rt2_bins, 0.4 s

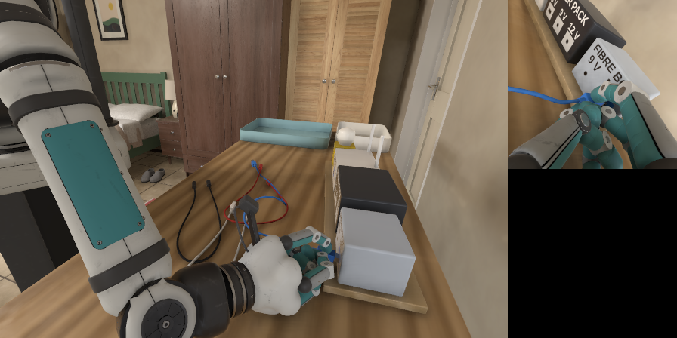R 649 404 882, 4 98 -17, 96 -9 -28, 21, tips 0 32 90, 11 -5 144, -2 -9 125, 8 -13 108, -11 -1 144. Base. Camera 833 140 1162, -75 52 -40, 57 82 1

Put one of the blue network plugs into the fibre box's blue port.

0 129 128 127 128 128 128 206 128 128 128 128 128 128 128 128 128 128 128 128 128 128 128 128 128 128
